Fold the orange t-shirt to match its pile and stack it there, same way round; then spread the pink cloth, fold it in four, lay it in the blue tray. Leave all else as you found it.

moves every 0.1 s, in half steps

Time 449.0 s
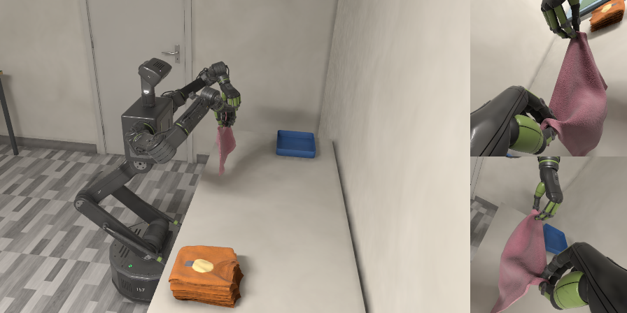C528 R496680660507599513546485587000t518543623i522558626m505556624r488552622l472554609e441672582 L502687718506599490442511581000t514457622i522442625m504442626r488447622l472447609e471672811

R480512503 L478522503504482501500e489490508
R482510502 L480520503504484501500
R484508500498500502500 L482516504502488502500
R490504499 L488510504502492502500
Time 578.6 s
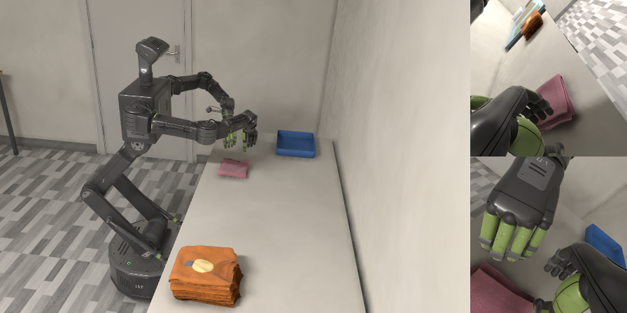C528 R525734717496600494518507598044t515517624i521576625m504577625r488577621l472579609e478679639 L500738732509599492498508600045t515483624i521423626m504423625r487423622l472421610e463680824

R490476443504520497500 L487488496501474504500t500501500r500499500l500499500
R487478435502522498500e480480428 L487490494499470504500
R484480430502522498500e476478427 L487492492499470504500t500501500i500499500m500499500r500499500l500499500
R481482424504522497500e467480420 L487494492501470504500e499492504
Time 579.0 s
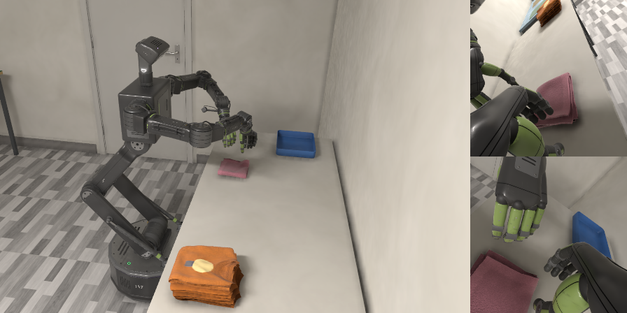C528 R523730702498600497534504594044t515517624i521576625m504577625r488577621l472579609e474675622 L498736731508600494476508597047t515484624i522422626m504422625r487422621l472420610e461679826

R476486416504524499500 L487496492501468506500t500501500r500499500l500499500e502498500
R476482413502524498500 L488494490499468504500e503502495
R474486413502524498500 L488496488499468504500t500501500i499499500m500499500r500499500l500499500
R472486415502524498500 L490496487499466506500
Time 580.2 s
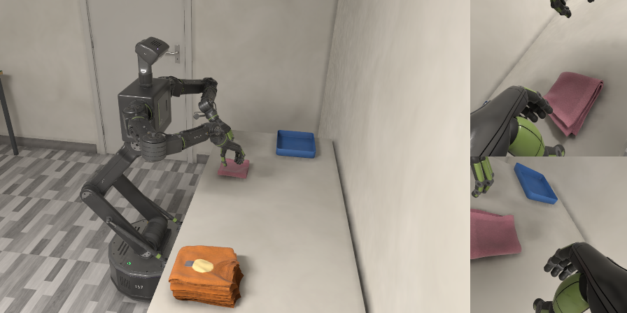C528 R506722650504600502585496552044t515517624i521576625m504577625r488577621l472579609e434669581 L494735722507600496418508556052t515486624i521420626m504420625r487419621l472417610e471687816

R469486436502532498500 L495498480498472498500t500501500i500499500r500499500l500499500
R469488438500530498500 L495500478500474498500e536518455
R470490442500530498500 L497498480500476498500t500501500e534514451
R470492446502528498500 L497498480500476498500e532514451
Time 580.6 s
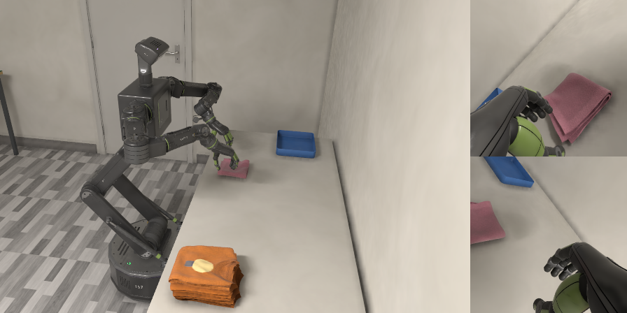C528 R499720636506600501595493531044t515517624i521576625m504577625r488577621l472579609e420670576 L494735718509600497408509539053t515487624i521419626m504419625r487419621l472416610e478691807

R469492450502526498500 L495500480500476498500i500499500m500499500r500499500
R469492452500526498500 L496500482500478498500
R472492456500524500500 L498500484500480500500
R474492461502522500500 L498498484500482500500
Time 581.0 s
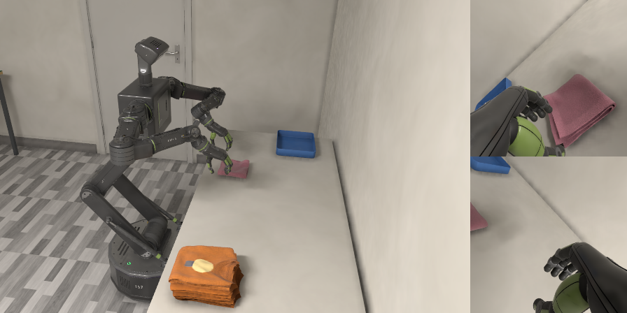C528 R494719627508600501599492514044t515517624i521576625m504577625r488577621l472579609e407671573 L493735714510599498404510525054t515487624i521418626m504418625r487418621l472416610e484694796

R479494467502520498500 L498498486500484498500
R485496482
L498498500
hold
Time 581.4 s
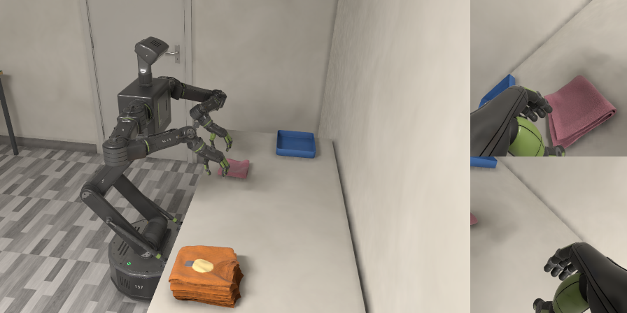C528 R491718622509600501599491505044t515517624i521576625m504577625r488577621l472579609e402671573 L493735712511599499402511518054t515487624i521418626m504418625r487418621l472416610e485696791

L498498502498500500500
hold
L498498502500500500500
hold
L499498504
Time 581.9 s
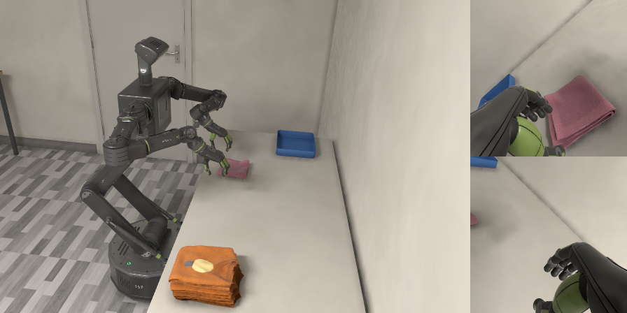C528 R491718622509600501599491506044t515517624i521576625m504577625r488577621l472579609e402671573 L493735712511599498402511518054t515487624i521418626m504418625r487418621l472416610e485696791

L499500506
R499498504
hold
L498498502
hold
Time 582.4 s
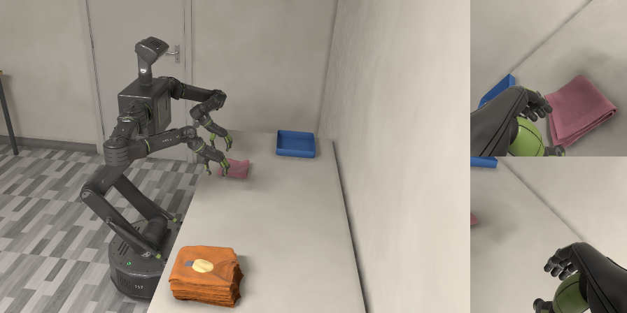C528 R491718622509600501599491506044t515517624i521576625m504577625r488577621l472579609e402671573 L493736712511599498402511518054t515487624i521418626m504418625r487418621l472416610e485696791

L508498497500498502500i500501500m500501500r500501500
L524498486501498506500
L541500478502498512500t500497500r500502500l501502500
L551502475502496514500t501491500i500504500m500502500e513486480
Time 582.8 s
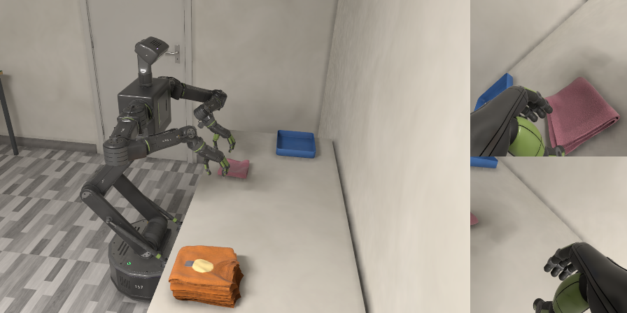C528 R491718622509600501599491506044t515517624i521576625m504577625r488577621l472579609e402671573 L498736710506600499402506517053t515487624i521419626m504419625r487419621l472417610e486696789

L557504474500494516500t500498500i500501500m500501500r500503500l500503500e513488476
R498496502 L561506473501494518500t501492499i500505499m500503499e512492472
L563508475502496516500t500499500i500501500m500501500r500503500l500503500e512494470
L562514479502498516500t500492499i500504500m500502500e510496468
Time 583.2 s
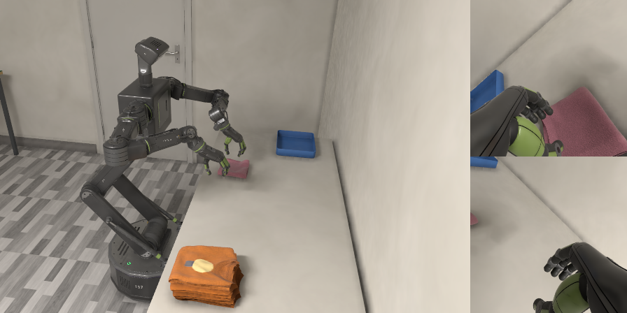C528 R491718622509600501599491506044t515517624i521576625m504577625r488577621l472579609e402671573 L511738703492600501401492513042t516480624i521423625m504422625r487422621l472420610e489693783

L560520481501498518500t500501500i500501500m500500501r500502500e508500469
L556526484501498518500t500503500i500501500m500503500
L551528487502498514500
L543528490502498512500
